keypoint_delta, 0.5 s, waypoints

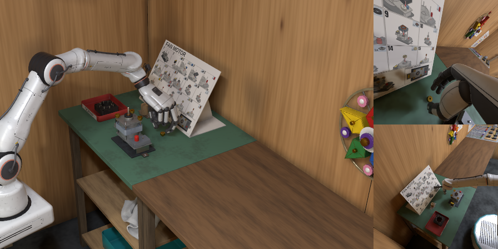R -80 1170 2049, 0 100 1, 90 1 -45, 36, tips 21 38 177, 34 95 178, 9 95 178, -14 57 94, -31 56 84. Camera 1217, 1 49 87, 100 -2 0

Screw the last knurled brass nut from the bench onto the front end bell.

R494519505516502490500498499t500505500i500495500m500493500r500500500l501500500
